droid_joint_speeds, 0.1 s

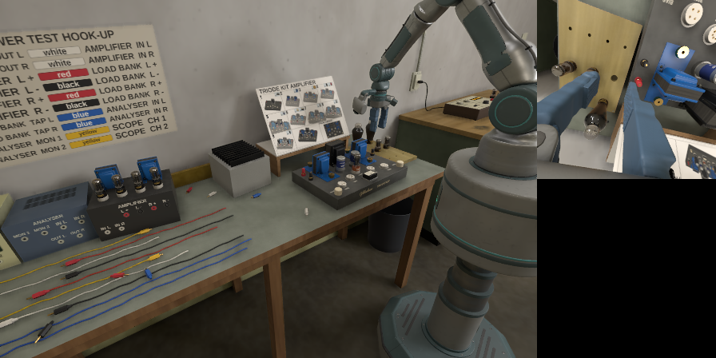R joints 24 36 105 1 39 -7, 527 -217 152, 1 0 -100, 29 96 1, 42. Torso joints 253. Base. Camera 31 987 589, 62 -61 -49, -73 -69 -7

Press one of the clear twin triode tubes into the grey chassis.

[0.29, 0.32, -0.42, 0.03, 0.12, -0.28, 0.53, 0.000, 0.000, 0.000, 0.00]
